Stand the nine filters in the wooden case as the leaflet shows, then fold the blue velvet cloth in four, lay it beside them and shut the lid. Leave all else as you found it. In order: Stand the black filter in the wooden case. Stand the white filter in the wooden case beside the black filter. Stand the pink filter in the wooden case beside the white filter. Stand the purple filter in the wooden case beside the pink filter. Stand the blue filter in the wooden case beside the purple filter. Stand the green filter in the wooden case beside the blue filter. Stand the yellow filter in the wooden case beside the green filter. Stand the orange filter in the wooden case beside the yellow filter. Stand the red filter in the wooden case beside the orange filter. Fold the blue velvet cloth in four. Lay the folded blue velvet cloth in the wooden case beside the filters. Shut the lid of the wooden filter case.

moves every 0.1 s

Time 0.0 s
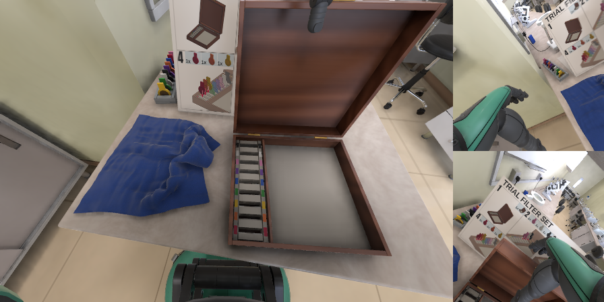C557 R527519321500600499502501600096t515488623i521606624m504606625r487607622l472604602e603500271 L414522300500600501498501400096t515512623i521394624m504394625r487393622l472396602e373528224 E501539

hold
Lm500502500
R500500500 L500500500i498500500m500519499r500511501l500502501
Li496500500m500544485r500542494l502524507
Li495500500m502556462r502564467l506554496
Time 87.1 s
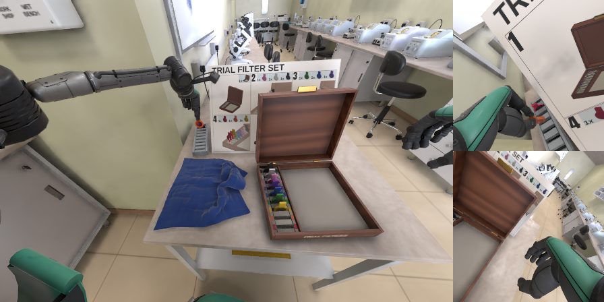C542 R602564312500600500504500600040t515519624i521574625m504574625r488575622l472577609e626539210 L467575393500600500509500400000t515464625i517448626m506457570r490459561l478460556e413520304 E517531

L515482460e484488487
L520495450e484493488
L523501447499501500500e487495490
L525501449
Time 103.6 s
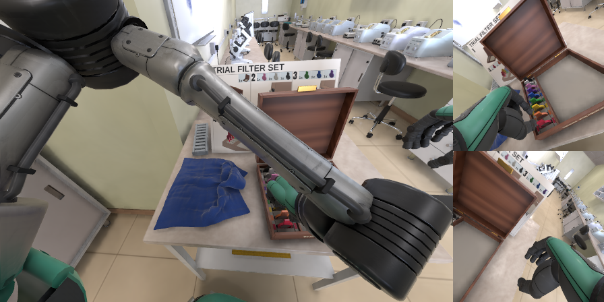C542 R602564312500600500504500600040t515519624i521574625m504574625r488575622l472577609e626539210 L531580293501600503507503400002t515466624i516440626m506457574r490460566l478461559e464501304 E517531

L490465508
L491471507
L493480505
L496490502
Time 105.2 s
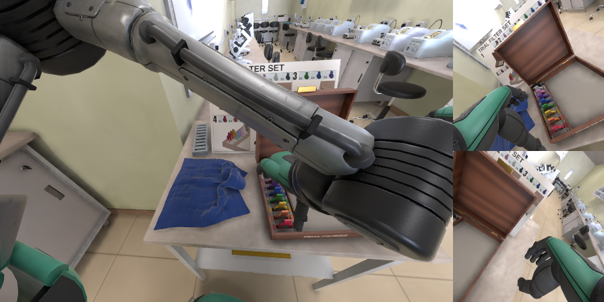C542 R602564312500600500504500600040t515519624i521574625m504574625r488575622l472577609e626539210 L527570295500600503507503400096t515512623i521395624m505395625r488399622l471401605e455497303 E517531

Rt500501500i500499500m500499500r500499500 Lt500497501i500502501m499501500r500498499l501499499
R497500500t500505500i500495500m500495500r500495500l500496500 L498500502500502500500t500492501i500511501m500508500r500506500l501505502
R492500500 L495500505500505500500t500487501i500516501m500513500r500512500l500508504
R485500500500499500500i500496500m500495500r500495500l500496500 L490500510500509500500t500486500m500512500r500511500l500505503
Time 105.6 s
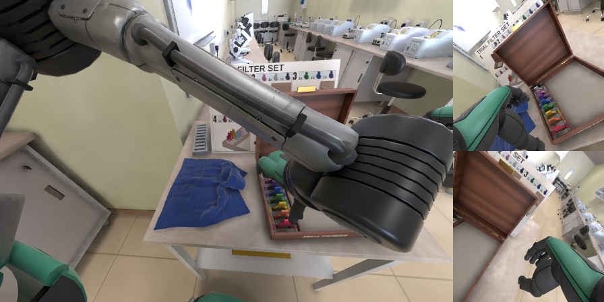C542 R600564312500600500504500600032t515523624i521570625m504570625r488571622l472573609e626539211 L526570297500600503503503400081t515502624i521408626m504404625r488405622l472406607e453497303 E517531

R480500500500498500500t500503500i500496500m500496500r500496500l500495500 L487500514500512500500t500488500i500510500m500513500r500511500l501507502
R474501500500497500500t500503500 L484501518500516500500t500488500i500511500m500512500r500512500l501511501
R469501499500497500500t500499500i500499500m499500500 L482501520499518500500t500486500i500512500m500512500r500512500l500513501
R464501499500497500500t501511498i500495499m500497499 L480501521499520500500t500488500i500511500m500512500r500512500e449511498
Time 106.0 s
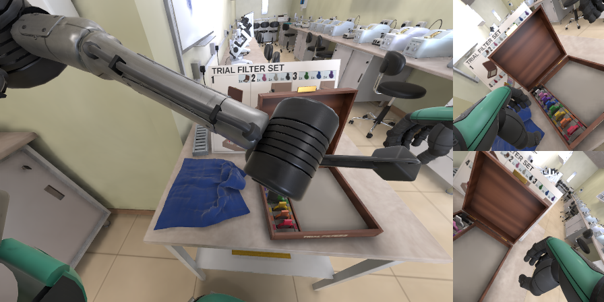C542 R590564312500600500500500600027t515525624i521567625m504567625r488567622l472569609e626540214 L520570304501600502480502402052t515487624i521421625m504419625r488419622l473420610e439500305 E517531

R461501500500497500500t500502500i500499500m500499500 L480501521500520500500t500490500i500512500m500512500r500512500l499509499
R461502500500496500500t500509498i500496499m501497499 L480501521501520500500t500491500i500512500m500512500r500512500l500511500
R461502500500496500500t499496501i500502501m500501501 L480501522500520500500t500491500i500512500m500512500r500512500l500512500
R461502499499496500500t499497501 L480501522500520500500t500490500i500506500m500510500r500506500l500505500
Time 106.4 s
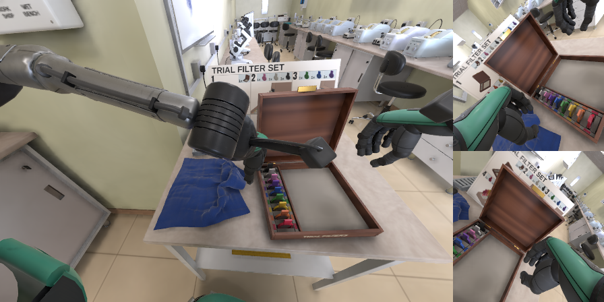C542 R574565312500600501495499600020t515530623i521565625m504566625r488567622l472569609e625542222 L512571313501600502454502411027t515476624i521435626m504434625r488434622l472432609e419506302 E517531

R460502499499496500500e495503525 L481502521500520500500t500492500i500504500m500505500r500505500l500505500
R460503499500496500500i500501500 L482503520500519500500t500496500i500502500m500503500
R461503500500496500500 L483504521500519500500t500500499m499500500
R461504500500495500500 L485506520500520500500t500498499i500503499m500502500
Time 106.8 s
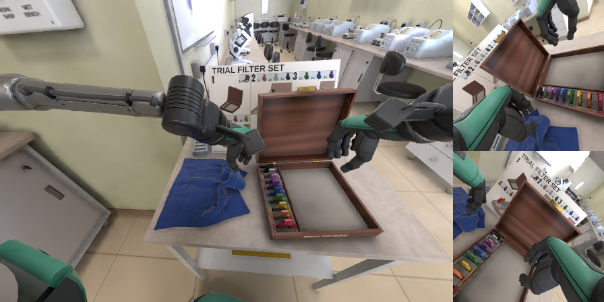C542 R558566312500600500489500599024t515527624i521566625m504567626r488567622l472569609e623544232 L505572321502600502432502427018t515470624i521438626m504437625r488437622l472435609e404515297 E517531

R461503500500494500500 L487508520500520501500t500499500i500501500m500501500
R460504499500494500500 L490509518500520501500m501500500
R461504499500495500500 L492510515500520500500i500499500m500499500
R461504499500495501500 L494509512500520500500e494507497
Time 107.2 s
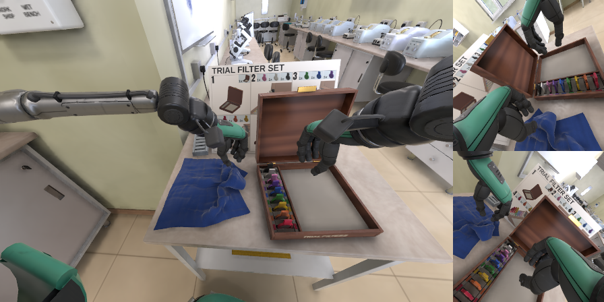C542 R543568312501600500482500598025t515527624i521566625m504567626r488567622l472569609e617546244 L501576328501600501414502448016t515469624i521438625m504438625r488437622l472435609e398521294 E517531

R461504500500494501500 L495508511500520500500e499505500
R461504500500494500500e482500527 L497507510500520500500e502505503
R461504499500495500500 L498509509500520500500e503507505
R460504499501495500500 L499509509500520500500e504508506
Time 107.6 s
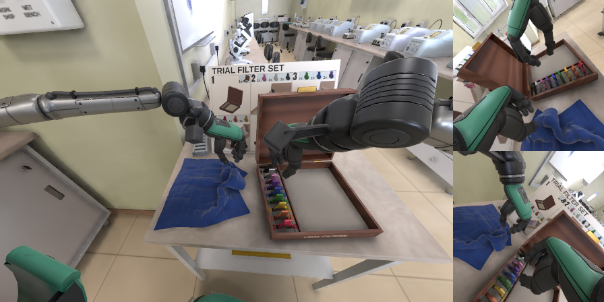C542 R527570312500600500474500597025t515527624i521566625m504567626r488567622l472569609e610547255 L500579332501600500404501473017t515469624i521438625m504437625r488437622l472435609e398523295 E517531

R461507499500494500500 L498510508500520500500e507509508
R463510499500494500500 L499510508500520500500e509508509
R465514498500494501500 L500511508500520500500e511506510
R468521495500495501500 L501511508500520500500
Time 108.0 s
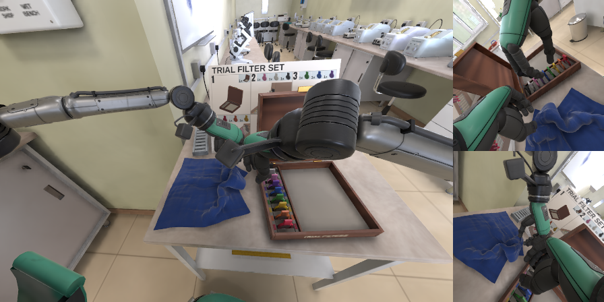C542 R512574311500600500466500594025t515527624i521567625m504567626r488567622l472569609e601549264 L500583335501600500400501500017t515469624i521438625m504437625r488437622l472435609e402526298 E517531

R473527494 L501512507500520500500
R479529494 L502512508500520500500
R485530494 L502513507500520500500
R491528494 L502512507500519500500
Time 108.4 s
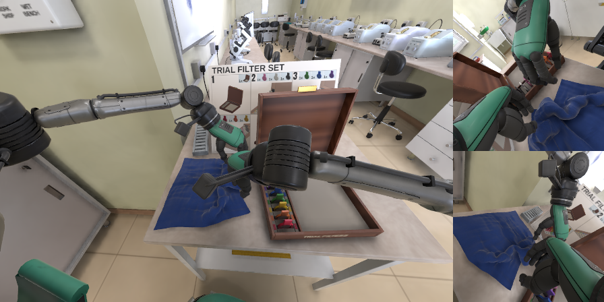C542 R504586308500600500465500594025t515527624i521567625m504567626r488567622l472569609e595554267 L500588338501600499404501528017t515469624i521438625m504437625r488437622l472435609e408530303 E517531

R494524495 L501511506500517500500
R496518496 L501508505500513500500
R498513497 L501506503500509500500
R499507498 L500503502501505500500
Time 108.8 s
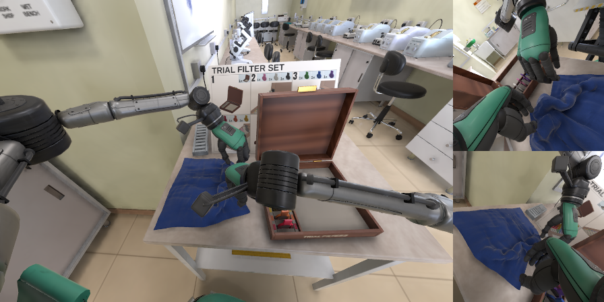C542 R503593307500600500465500594025t515527624i521567625m504567626r488567622l472569609e594559266 L501592340501600499410501543017t515469624i521438625m504437625r488437622l472435609e413533306 E517531

hold
L500499500
L500499499500500500500
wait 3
L500500500
R501499500
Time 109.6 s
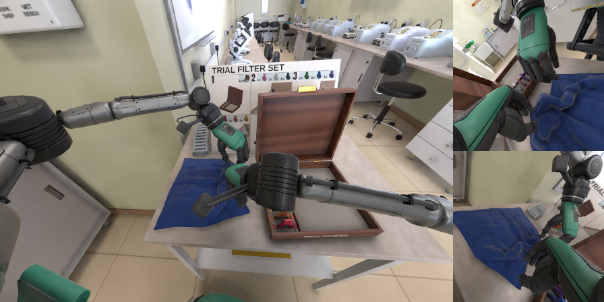C542 R503593307500600500465500594025t515527624i521567625m504567626r488567622l472569609e595559266 L501592340501600500410501544017t515469624i521438625m504437625r488437622l472435609e413533306 E517531

hold
hold
hold
R500507500 L506506501e508498504
R501514500501499500500 L512512501
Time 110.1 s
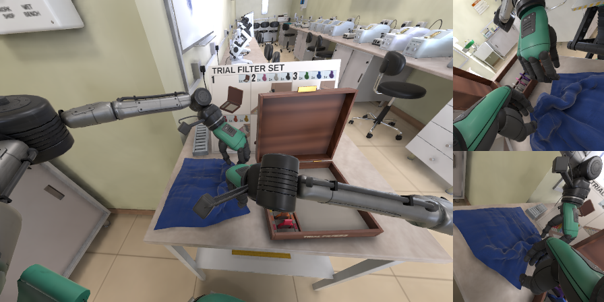C542 R503595307500600500465500594025t515527624i521567625m504567626r488567622l472569609e595559266 L502593340501600500410501544017t515469624i521438625m504437625r488437622l472435609e414533307 E517531

R501518500 L516517502
R501516500 L514518502
R501514500e501503498 L510516501
R501512500 L504513500500500500500
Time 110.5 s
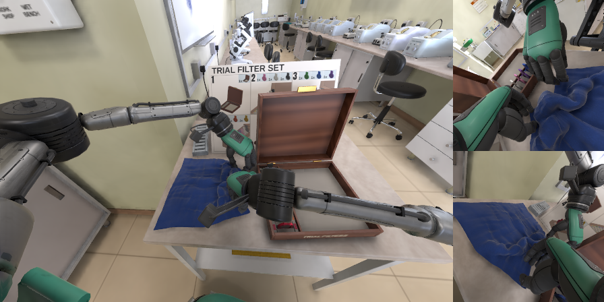C542 R503601307500600501464499593025t515527624i521567625m504567626r488567622l472569609e595562264 L507600341501600500410501544017t515469624i521438625m504437625r488437622l472435609e419535309 E517531

R500510500 L501511500
R500509500 L500510500
R500506499 L500507500
hold
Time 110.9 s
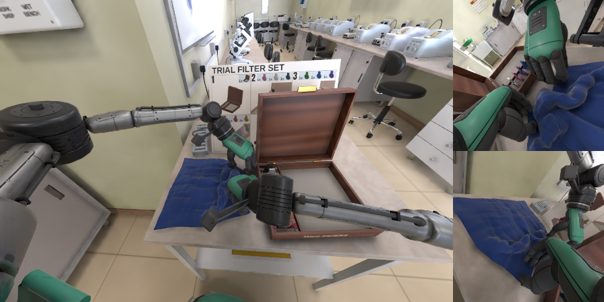C542 R504604307500600501464499593025t515527624i521567625m504567626r488567622l472569609e596563264 L507603341501600500410501544016t515469624i521438625m504438625r488437622l472435609e420537310 E517531

hold
Lt500499500
hold
R500501501
R500503501
R500503500 Li500499501
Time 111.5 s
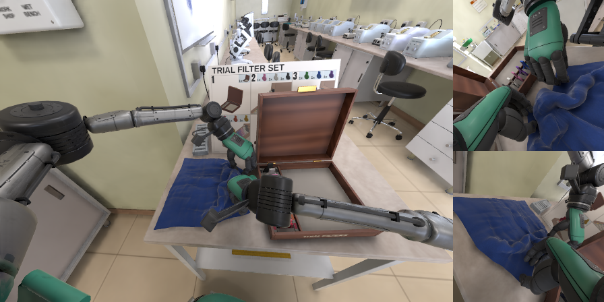C542 R504605307500600501464499593025t515527624i521567625m504567626r488567622l472569609e596563264 L507603341501600500410501544016t515469624i521438625m504438625r488437622l472435609e420537310 E517531

R500502500
Lm500500501
Rt501500500 Lt499500500
hold
R500502500
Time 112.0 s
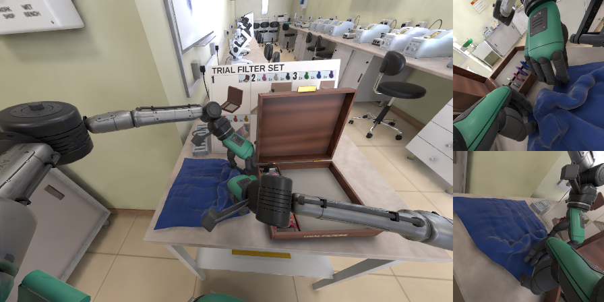C542 R503605307500600501464499593024t515527624i521567625m504567626r488567622l472569609e596563264 L507603341501600500410501544015t515468624i521439625m504438625r488437622l472435609e420537310 E517531

R500502499500501500500 L499503500500498501500m500499500
R500502497500502500500 L499503501500496501500t501500500i500498500
R500502495500504500500 L499503503501493500500i500497500
R501502493500505500500 L499503505501490500500
